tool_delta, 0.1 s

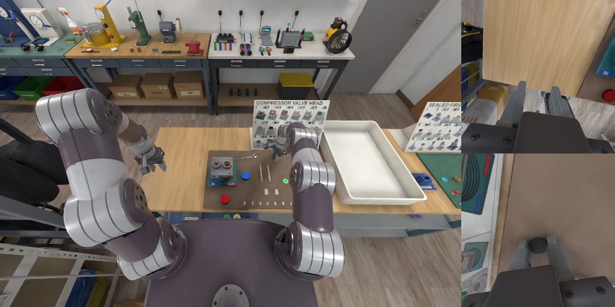R 268 839 561, 0 100 -1, 43 0 -90, 29. L -318 646 373, 0 100 2, 100 0 4, 37. Base. Head 0 55. Camera 861, 0 82 57, 100 0 0

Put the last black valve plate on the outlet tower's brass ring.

R476498478500500495497 L500500500 B500500500 E500500
